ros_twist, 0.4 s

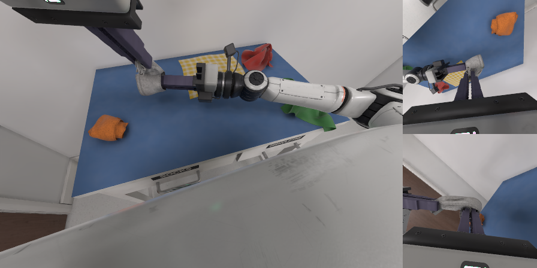R 471 -2 901, 40 92 0, 49 -22 -84, 4. L 427 2 984, 50 -25 -83, 45 89 0, 7. Base. Head -19 58. Camera 135 -22 1137, 50 -17 -85, -32 -95 0

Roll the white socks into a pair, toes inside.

right_twist: {linear: {x: 0.000, y: 0.000, z: 0.000}, angular: {x: 0.00, y: 0.00, z: 0.00}}
right_gripper: {position: 0.004}
left_twist: {linear: {x: -0.032, y: 0.029, z: -0.062}, angular: {x: 0.03, y: 0.04, z: 0.05}}
left_gripper: {position: 0.006}
cmd_vel: {linear: {x: 0.000, y: 0.000}, angular: {z: 0.000}}
head: {pan: 0.00, tilt: 0.00}
